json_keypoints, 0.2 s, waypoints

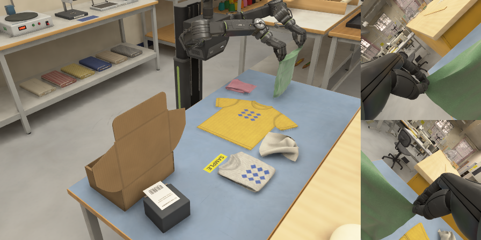R 591 -107 248, 26 3 -97, 96 13 26, 0, tips 12 32 105, 16 42 105, 4 41 105, -10 39 102, -23 40 92. L 592 124 248, 27 -2 -96, -96 7 -27, 0, tips 13 -38 102, 19 -43 105, 3 -36 104, -11 -38 102, -23 -40 92. Base. Camera 1201 -1581 882, -56 63 -55, 76 65 -4
{"right": {"points": [560.0, -110.5, 363.3, 581.6, -107.9, 244.9, 600.7, -105.3, 250.1], "thumb": [12.0, 31.9, 104.8], "index": [15.8, 42.0, 105.3], "middle": [4.2, 40.9, 105.2], "ring": [-10.4, 38.5, 102.4], "little": [-23.0, 39.9, 91.7]}, "left": {"points": [559.9, 126.3, 363.3, 582.4, 124.3, 245.0, 601.6, 122.8, 250.3], "thumb": [13.1, -37.6, 102.2], "index": [19.0, -42.7, 105.1], "middle": [2.9, -35.9, 104.2], "ring": [-11.0, -37.7, 101.7], "little": [-23.5, -40.2, 92.0]}, "base": [0.0, 0.0, 0.000]}

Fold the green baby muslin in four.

{"right": {"points": [565.0, -107.7, 384.3, 591.7, -104.0, 267.0, 610.5, -101.2, 273.0], "thumb": [14.8, 53.0, 96.3], "index": [15.9, 30.5, 100.3], "middle": [3.8, 36.4, 102.9], "ring": [-10.4, 38.7, 102.4], "little": [-23.2, 40.1, 91.7]}, "left": {"points": [564.9, 131.3, 385.5, 591.3, 129.1, 268.1, 610.3, 127.6, 274.1], "thumb": [14.1, -48.2, 97.6], "index": [17.3, -34.4, 101.5], "middle": [3.5, -33.4, 102.8], "ring": [-10.9, -38.4, 101.7], "little": [-23.5, -40.6, 92.0]}}
